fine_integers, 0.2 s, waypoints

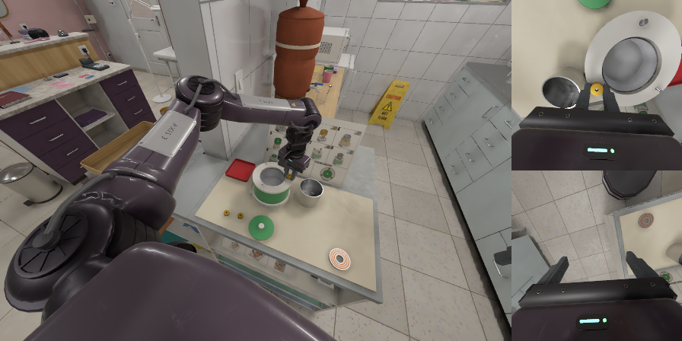R 459 -354 336, 0 0 -100, 0 100 0, 110. L 581 181 147, 1 0 -100, 16 99 0, 22. Base. Head 34 48. Camera 123 42 690, 55 37 -74, 55 -83 0
45862,-35388,33610,-7,31411,-23,11000,58111,18072,14731,2440,31269,8,2231,0,0,0,5856,8370

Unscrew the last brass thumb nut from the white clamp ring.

45854,-35304,33590,11,31431,-1,11000,58123,18139,14678,-1940,31383,-50,3130,22,23,-6,5851,8369
